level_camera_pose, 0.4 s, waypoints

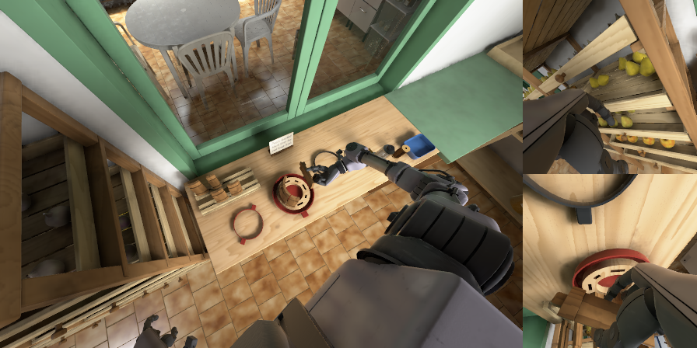R 224 796 320, -100 -2 4, -4 87 -50, 23, tips 15 20 124, 23 70 125, 5 45 63, -12 43 56, -28 40 51. L -308 693 -236, -16 99 7, 90 17 -39, 34, tips 15 -12 124, 23 -80 125, 5 -43 74, -11 -40 66, -27 -38 60. Base. Head -41 68. Camera 917, 0 93 37, 100 0 0
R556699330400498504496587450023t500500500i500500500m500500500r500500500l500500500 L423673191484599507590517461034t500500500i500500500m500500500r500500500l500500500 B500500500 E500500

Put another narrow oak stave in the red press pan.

R557697320403506523482548414008t503515497i499485496 L423673191484598507590517461034m500500499
